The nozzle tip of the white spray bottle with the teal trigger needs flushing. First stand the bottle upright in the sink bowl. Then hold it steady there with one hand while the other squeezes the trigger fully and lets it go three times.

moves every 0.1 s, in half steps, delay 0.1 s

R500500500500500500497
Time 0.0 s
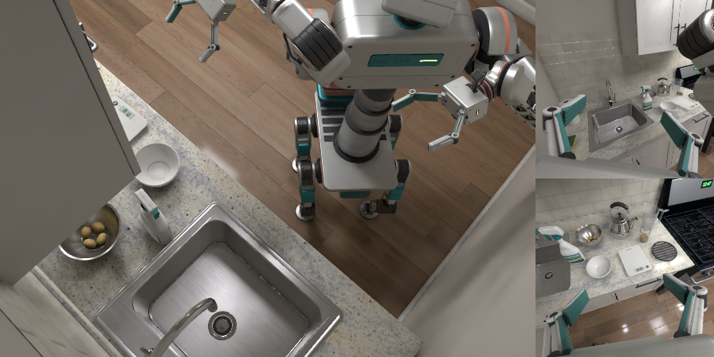C566 R452797491442574465438487577144e536739444 L593766407411515457463531587144e718807424

R496502489500496500500
R490506472497488499492e492500501
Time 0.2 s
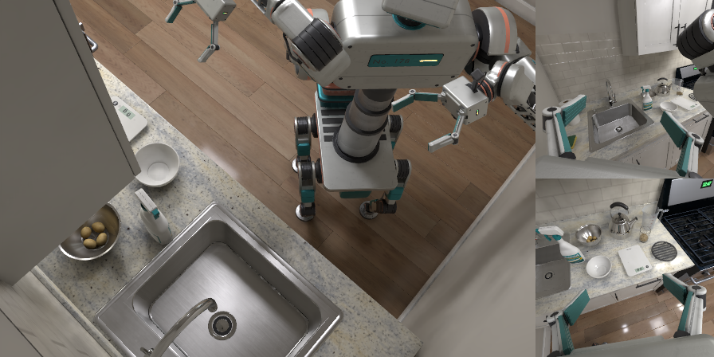C566 R451798491442574465437487577141e536739444 L593766407411515457463531587144e718807424

R482510445495476498500e476504498
R472514421492466496494e463504498
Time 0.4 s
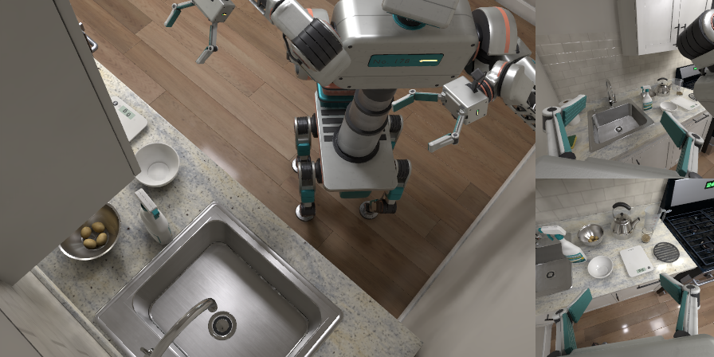C566 R450798487444574462434488574135e535739444 L593766407411515457463531587144e718807424

R465516402490458497500e451508494
R464518394489454498495e446508496
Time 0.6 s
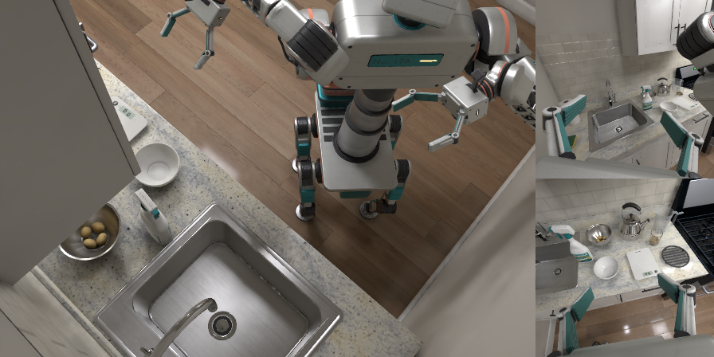C566 R448799480450574454426491566128e531740443 L593766407411515457463531587144e718807424

R464518394487452498500e442508499
R467518395487452498495e441508502
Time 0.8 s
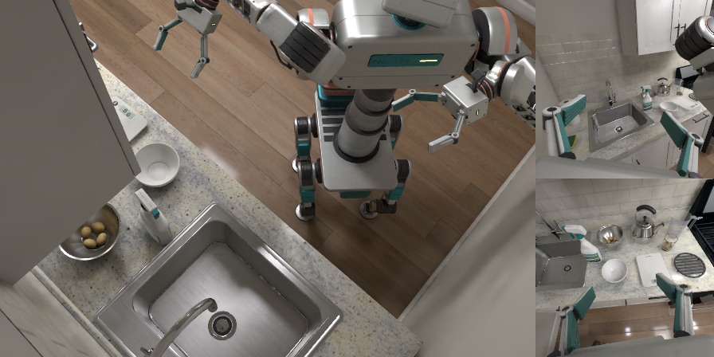C566 R445801471457573446418493557123e527741443 L593766407411515457463531587144e718807424

R466518398487452498500
R466518398487452498494e456480537
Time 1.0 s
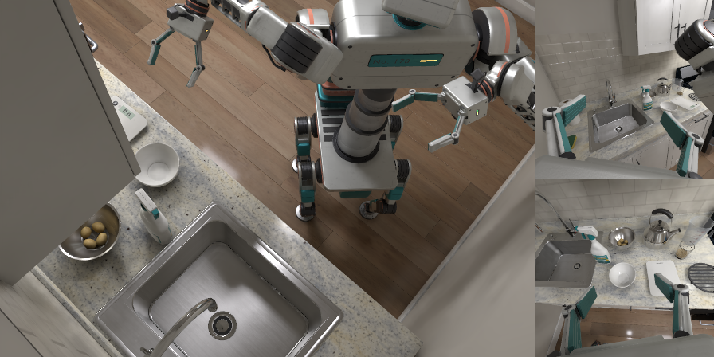C566 R442802463465571439411495545118e522741443 L593766407411515457463531587144e718807424

R466516399486452496500e459470553
R469514401486452496495
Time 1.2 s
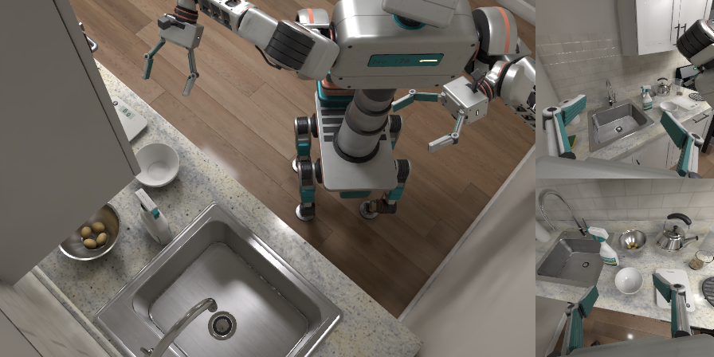C566 R439804455474569433406498533112e519739446 L593766407411515457463531587144e718807424

R469514401489452498500
R469516401489452498495
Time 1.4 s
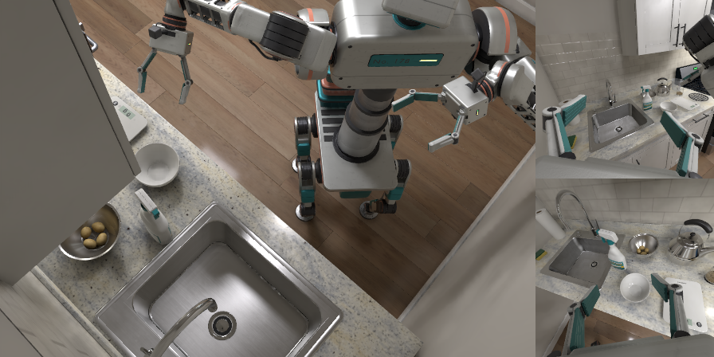C566 R437805447485567428402500521107e515737450 L593766407411515457463531587144e718807424

R467516401489452498500
R468516403487452498494
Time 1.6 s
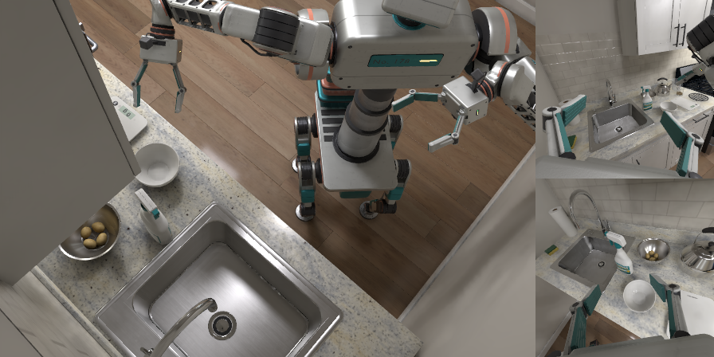C566 R434807439495565424400501507102e509737453 L593766407411515457463531587144e718807424

R468516403487452498500
R467516401487452498495
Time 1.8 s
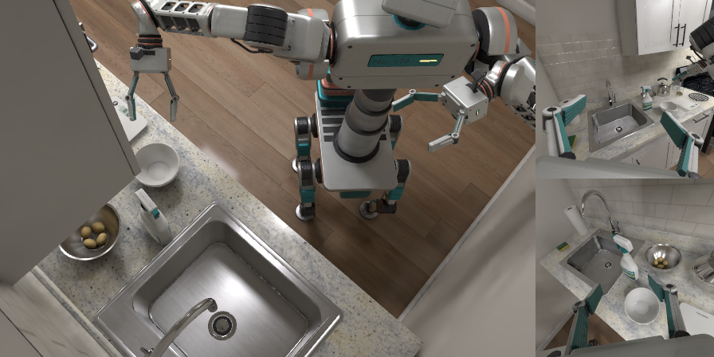C566 R432808432506563422400502494096e503738456 L593766407411515457463531587144e718807424

R466516399489452498500
R467516401489452498494
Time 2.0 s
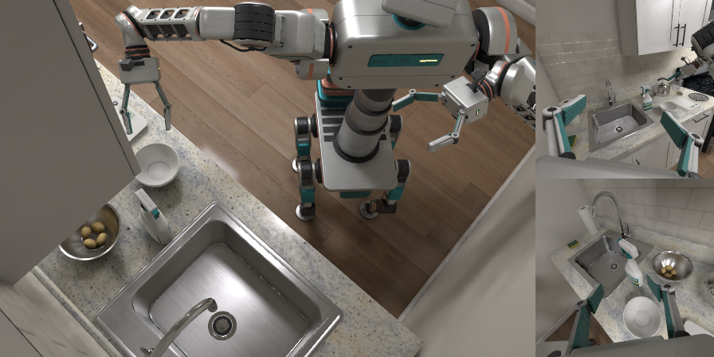C566 R429809424517560422402503480091e495741458 L593766407411515457463531587144e718807424

R466516399487452498500e402562516
R466516399487454498494
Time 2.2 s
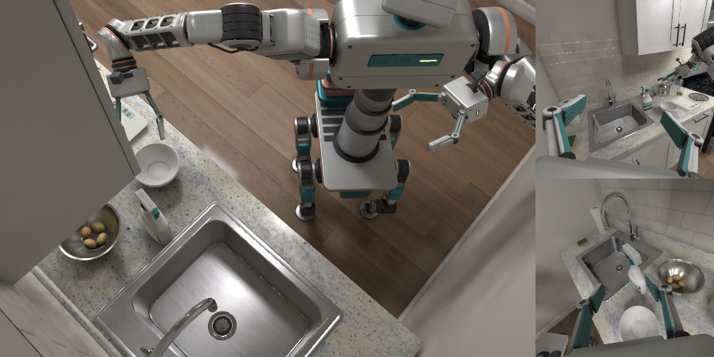C566 R427810416529558424406503467085e488745460 L593766407411515457463531587144e718807424

R464518400489454498500
R465518402489456498500
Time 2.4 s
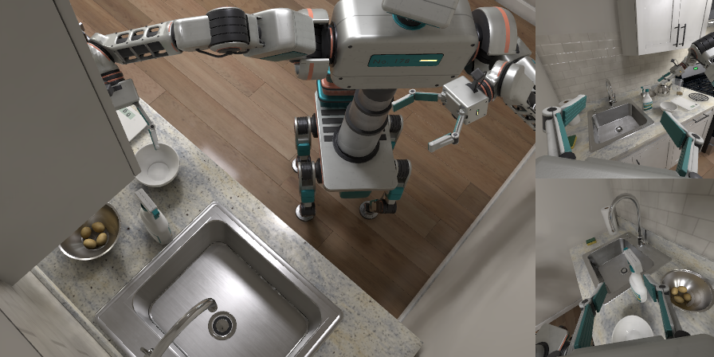C566 R424812408539555426411502454079e479752461 L593766407411515457463531587144e718807424

R468516410489460498497
R470514422489468498500
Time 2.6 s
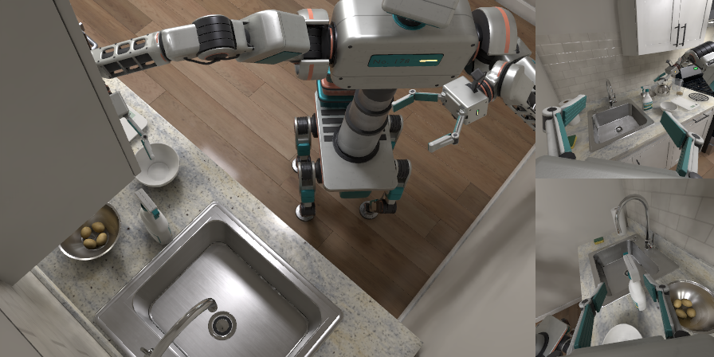C566 R421813400549553431417502444076e471761461 L593766407411515457463531587144e718807424

R477510442491476499500
R483506466
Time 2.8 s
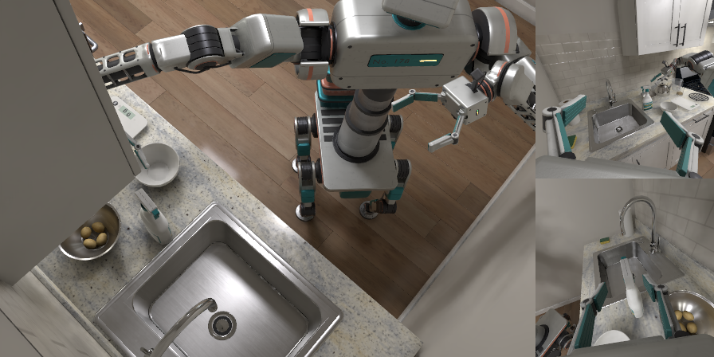C566 R419814394555551434422501437076e464772462 L593766407411515457463531587144e718807424

hold
hold
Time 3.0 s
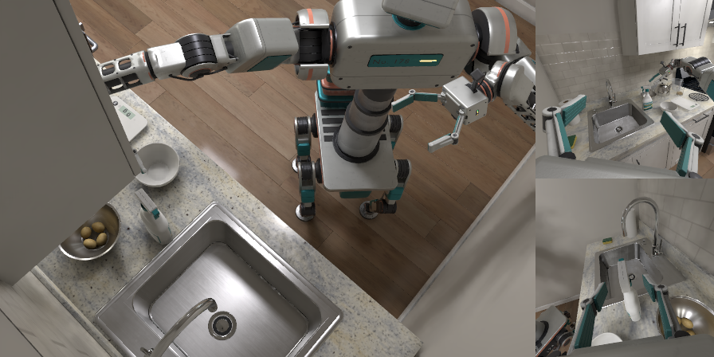C566 R418815393556550435424500435076e462777462 L593766407411515457463531587144e718807424

hold
R500500500
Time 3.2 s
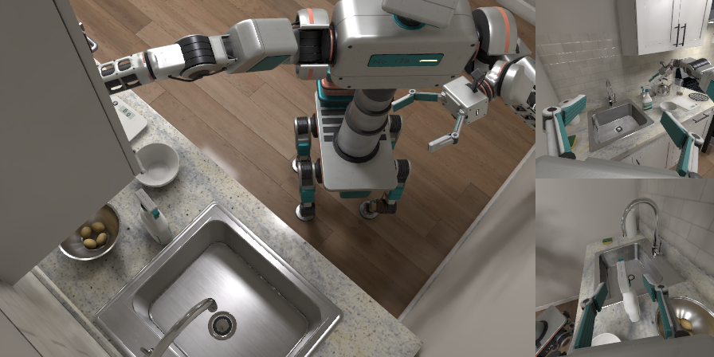C566 R418815393556550434424500435076e461777462 L593766407411515457463531587144e718807424

R500500500
hold
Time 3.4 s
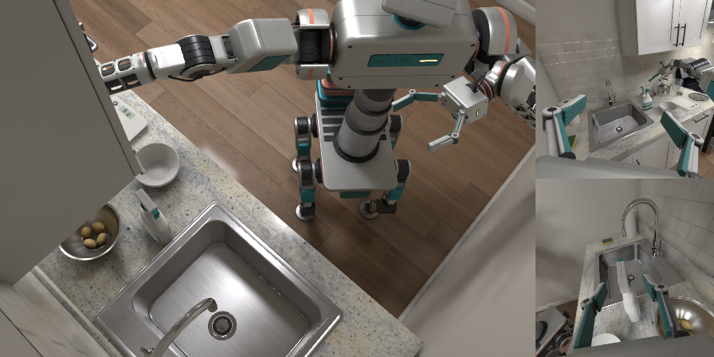C566 R418815393556550434424500435076e462777462 L593766407411515457463531587144e718807424

R503502497
R514510491
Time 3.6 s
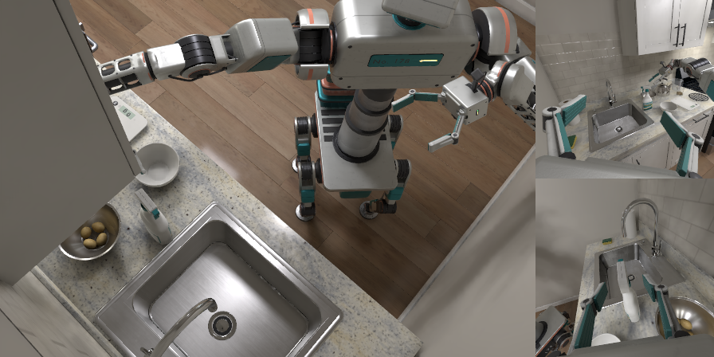C566 R419815392556550434424500435076e462776462 L593766407411515457463531587144e718807424

R525520481500500500495
R538528469
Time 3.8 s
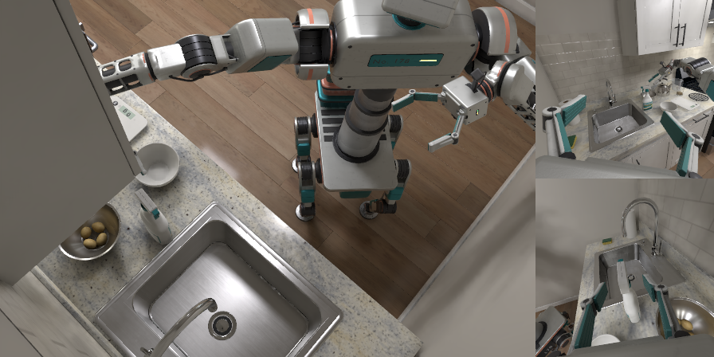C566 R420816391556550434424500435076e463775461 L593766407411515457463531587144e718807424

R543532461500500500488
R544534457
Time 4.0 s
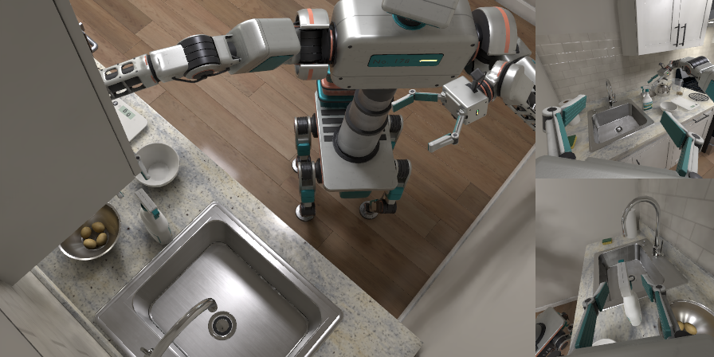C566 R423818388556550434424500435064e466773458 L593766407411515457463531587144e718807424

R540534458500500500496
R532528465
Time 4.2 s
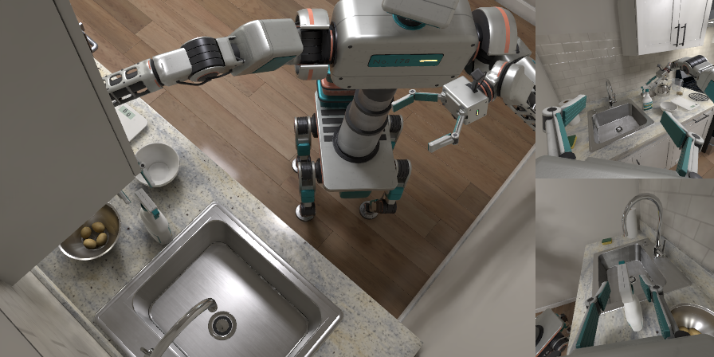C566 R427821385556550434424500435060e468772455 L593766407411515457463531587144e718807424

R523520475
R514510485
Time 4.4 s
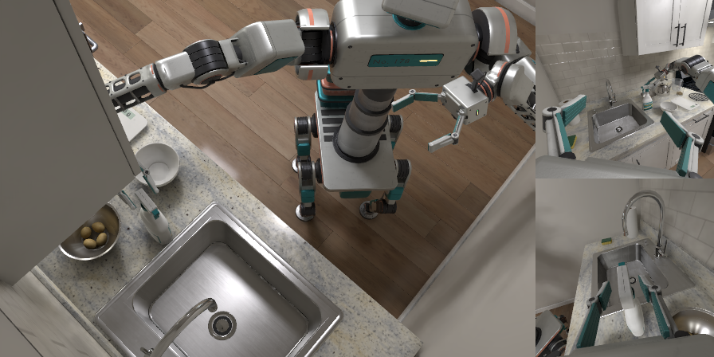C566 R429823383556550434424500435060e470771453 L593766407411515457463531587144e718807424

hold
R501502497
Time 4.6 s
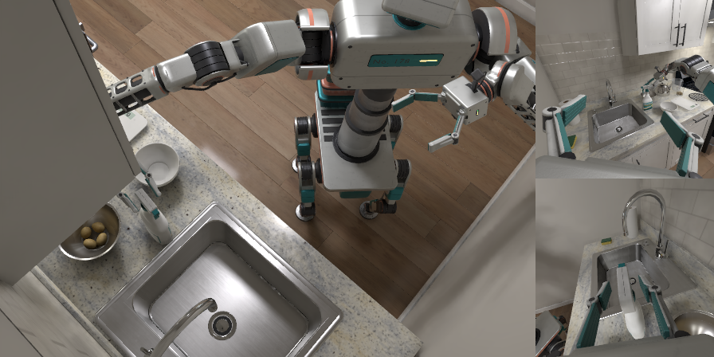C566 R430823382556550434424500435060e470771453 L593766407411515457463531587144e718807424

R500502500502500499460
R500500500500500500460
R500500500500500500460
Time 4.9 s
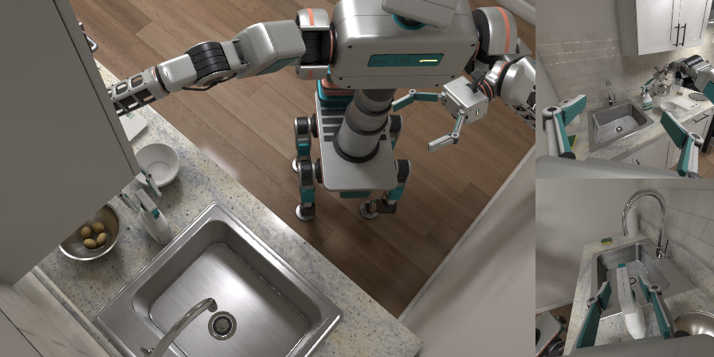C566 R430824382556550434424500435060e470771452 L593766407411515457463531587144e718807424

R500500500500500500460
R500500500500500500473
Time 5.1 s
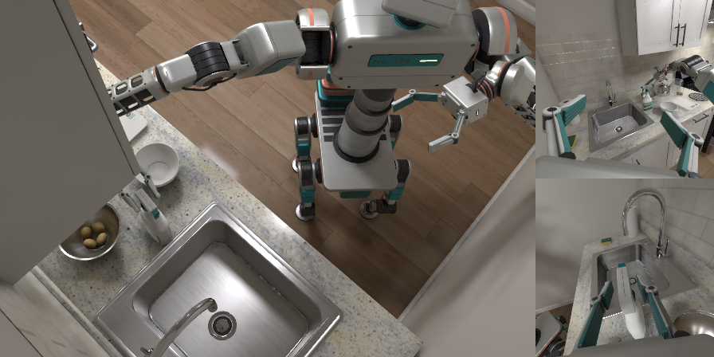C566 R430824382556550434424500435026e470771452 L593766407411515457463531587144e718807424

hold
R500496500500500500490
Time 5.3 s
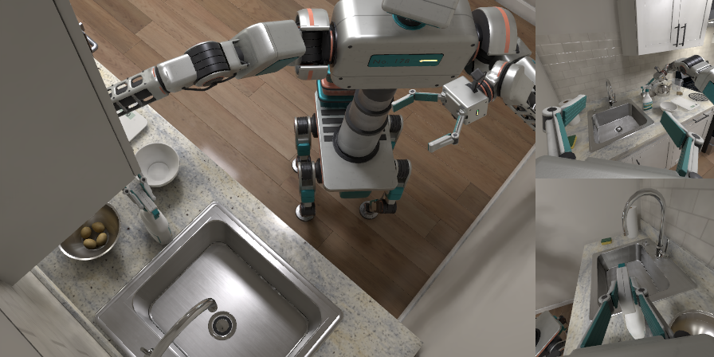C566 R430824382556550434424500435023e470771452 L593766407411515457463531587144e718807424

R500488500500500500490
R500476500
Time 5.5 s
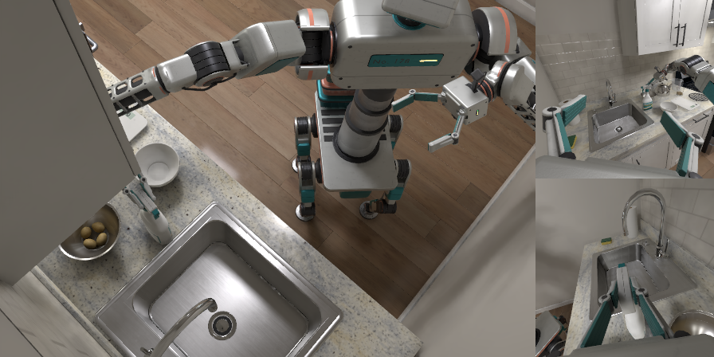C566 R430824382556550434424500435023e470771453 L593766407411515457463531587144e718807424

R500458500
R502448499
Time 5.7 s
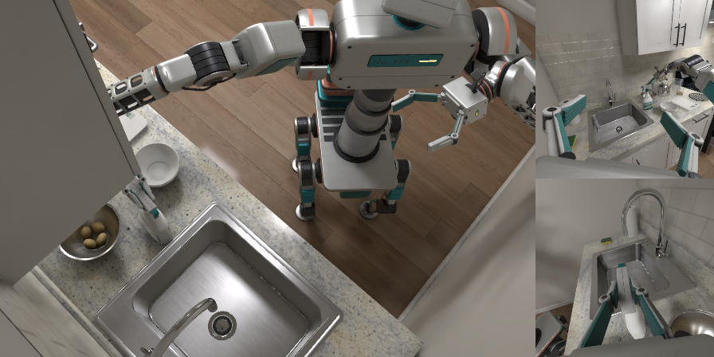C566 R429822382556550434424501435023e471770453 L593766407411515457463531587144e718807424

R502456499
hold
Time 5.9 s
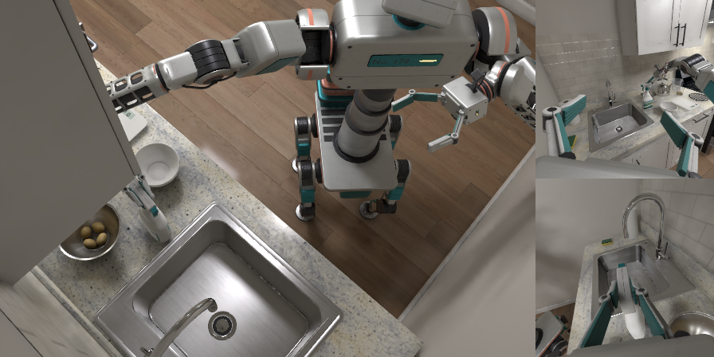C566 R430818382556550434424500435023e471769453 L593766407411515457463531587144e718807424

hold
hold
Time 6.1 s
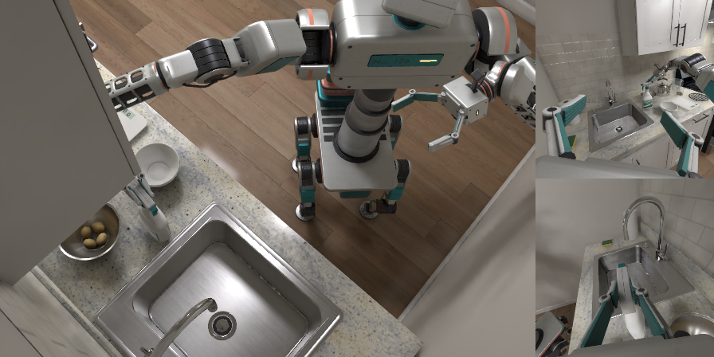C566 R429817381556550434424500435023e471769453 L593766407411515457463531587144e718807424

R501494502
hold
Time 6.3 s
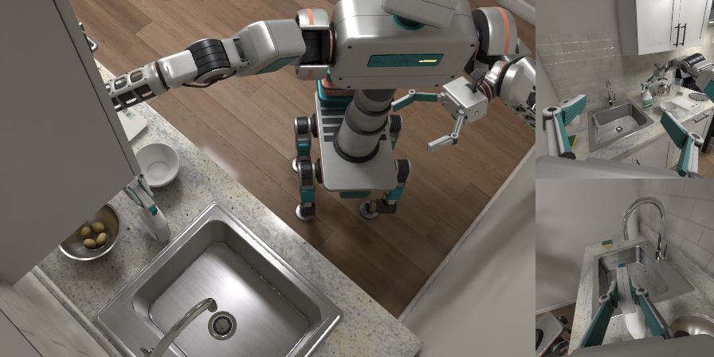C566 R429817381556550434424500435023e471769453 L593766407411515457463531587144e718807424

hold
R520496491 L486508486506496500496
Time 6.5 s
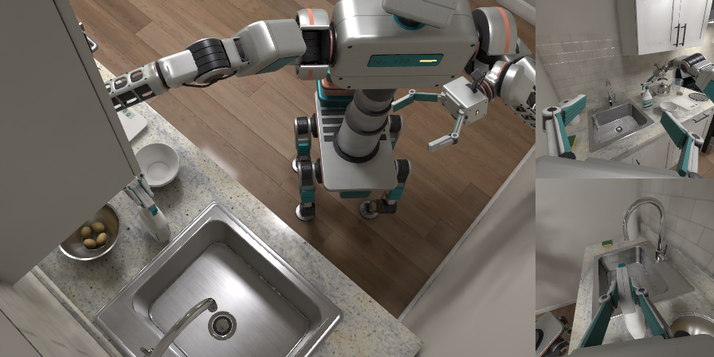C566 R429817381556550434424500435023e471769453 L593766407411515457463531587144e718807424

R544496476500498500500 L470516468513490502489
R579494455500496500500 L448534442520486503500
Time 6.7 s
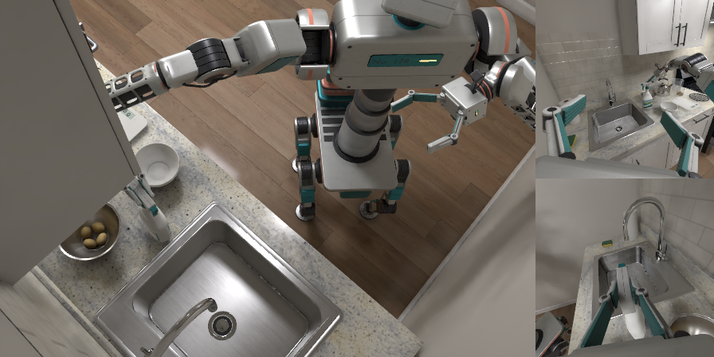C566 R432817380556550434424500435023e473767452 L591767405412516456461529587141e716807424

R605494437 L434550422523482505486
R622494427500494500500 L427568409525482504500
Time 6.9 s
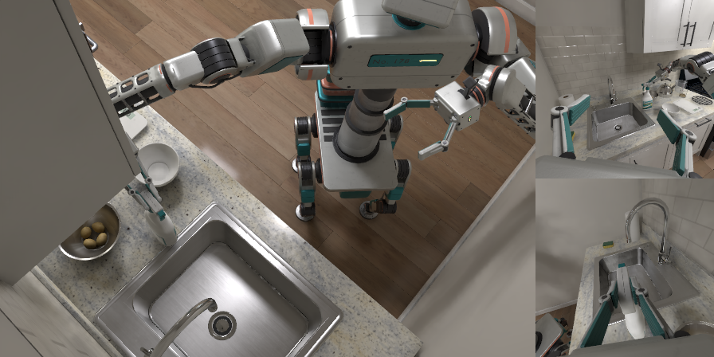C566 R439817376557550434424499434023e478764449 L586771400414518453457523587127e711808422

R630494424502494499500 L425576403522484503494
R633494425502492499500 L429584402518486504500
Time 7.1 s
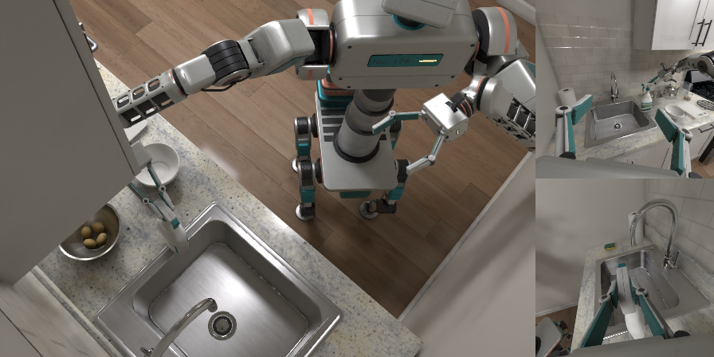C566 R449816369558550435425499433023e486760444 L580776392416521450453517587120e705810420

R633494425502492499500 L432588403516488503494
R632494423500492500500 L434592405513490502500
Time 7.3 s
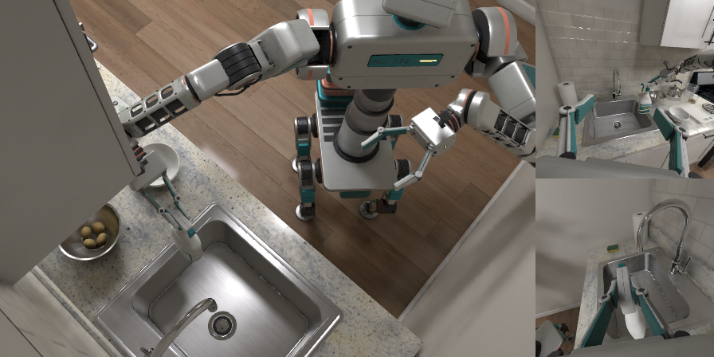C566 R460816363559550436427500432023e493758440 L574783384417523449450512586114e700814419

R632494423500494500500 L436594404511490502494
R632494423502494499500 L438594403509492501500
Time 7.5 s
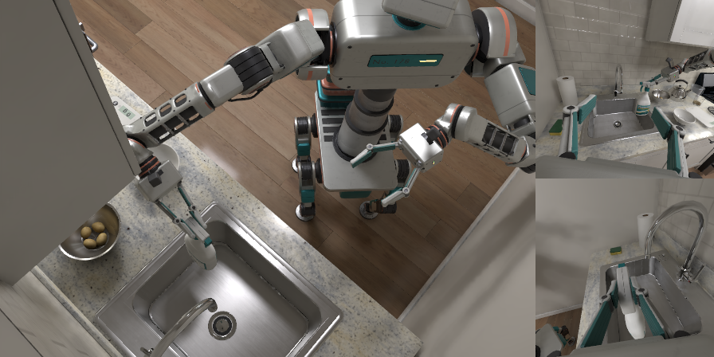C566 R470816357560550437428500431023e501756436 L569790377418524448448509585108e694818418

R632496423502494499500 L440598404507492502495
R632494423500494500500 L442596404507494502500
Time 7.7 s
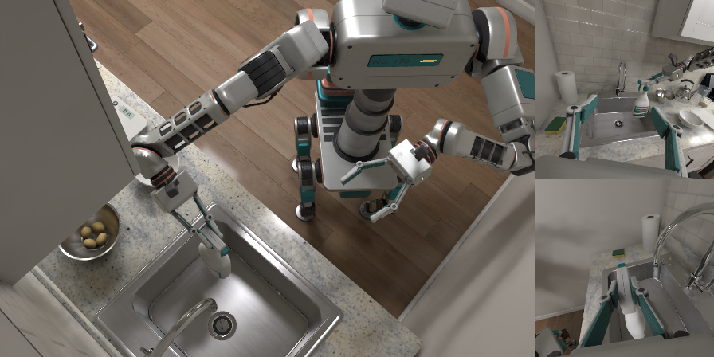C566 R481816350561550439429500429023e509756433 L564798369419526447446507584103e689822418

R632496423500494500500 L443600406507494502494
R632494423500494500500 L443598406507494502500
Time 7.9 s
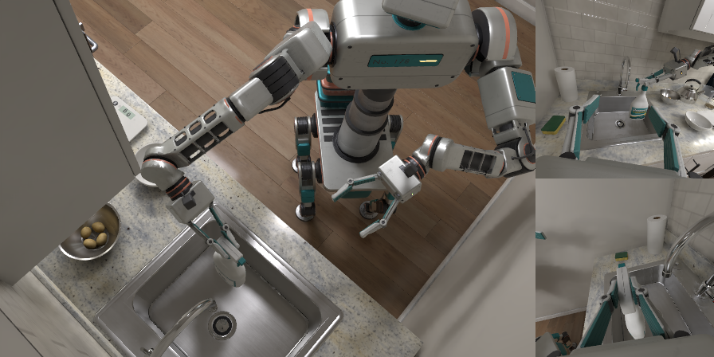C566 R491816344562550439430500428023e516756430 L559806361420526446445505584097e684826418

R625494428500494500500 L445594411505494502500
R590494449e545502488 L460570436
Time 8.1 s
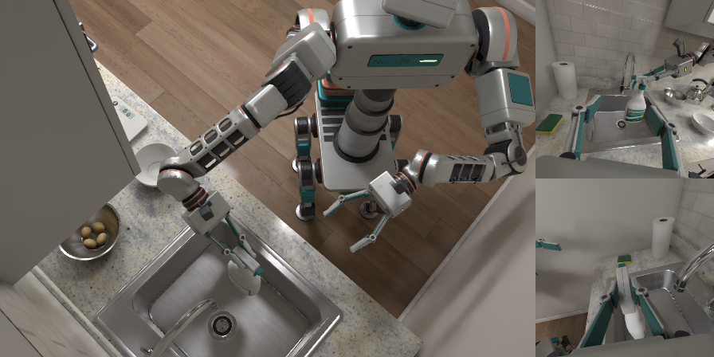C566 R501816338563550441431500427023e523758427 L555813354421527445444503583097e678829419

Re508492506 L479540465
R518494491e481480517 L491516486500498500494
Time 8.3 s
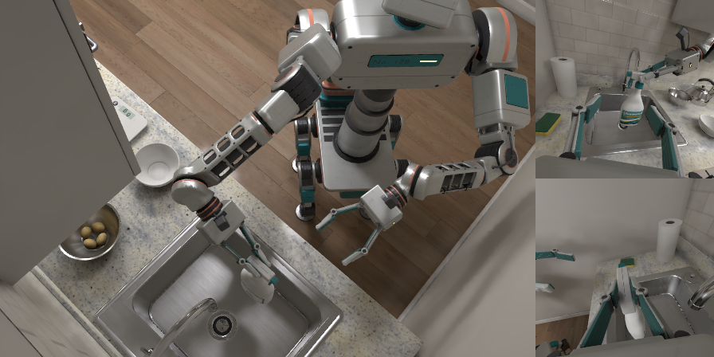C566 R507816334564550441432500427023e526758427 L552818350421527445443502582097e675831419

R516492492500498500500e482484515 L486524478500498500500
R534494482e496492506 L469552449503496501500
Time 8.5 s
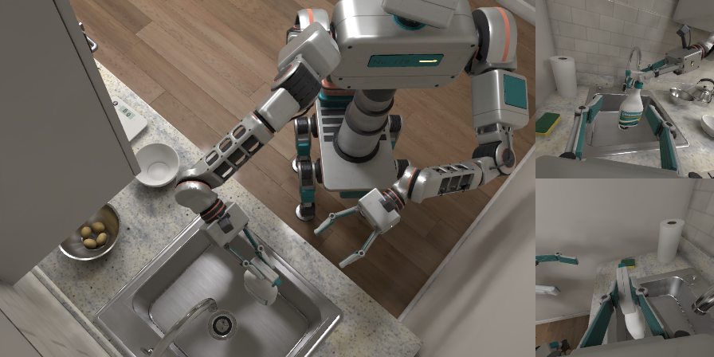C566 R508816334563550441432500426023e524756428 L552819349421527445443502582091e674831420

R537496478 L462568435504496501497
R528496484 L463566437504496501500
